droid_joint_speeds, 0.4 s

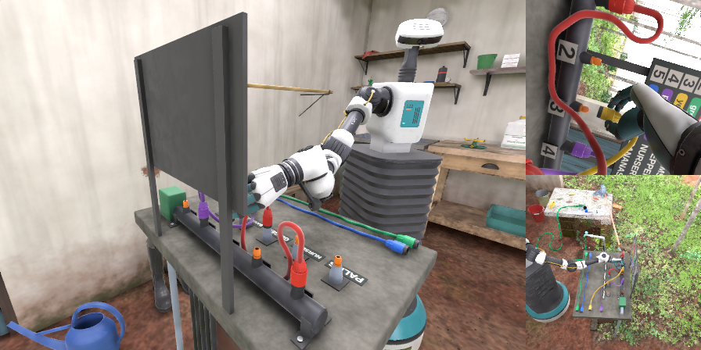R joints 42 38 43 -36 -43 -1, 521 -759 137, -24 -88 -42, 95 -29 7, 19, tips 16 32 123, 24 67 125, 7 65 125, -10 43 56, -22 42 51. Torso joints 337. Base. Camera 1010 -754 358, -95 13 -29, 13 99 2

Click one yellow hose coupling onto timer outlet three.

[0.00, 0.00, -0.06, -0.04, 0.06, 0.03, 0.96, -0.003, -0.015, 0.010, 0.000, 0.007, 0.005, 0.000, 0.008, 0.003, 0.000, 0.000, 0.000, 0.000, 0.000, 0.000, 0.000, 0.000, 0.000, 0.000]
